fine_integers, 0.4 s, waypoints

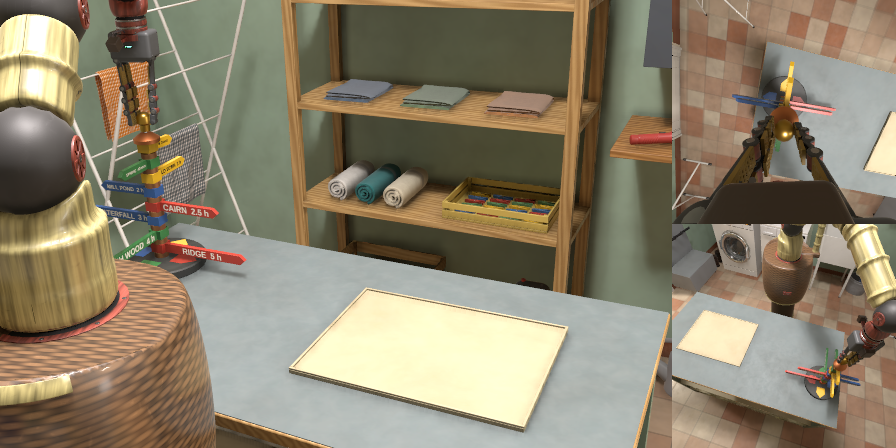R 807 193 1176, 0 0 -100, -4 -100 0, 30. Base. Camera -775 -513 1619, 90 17 -39, 17 -99 -4
80682,19343,117566,-31390,629,-3,3033,0,0,0

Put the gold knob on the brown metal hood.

80578,19356,117577,-28251,13739,-10,2561,-3,11,4
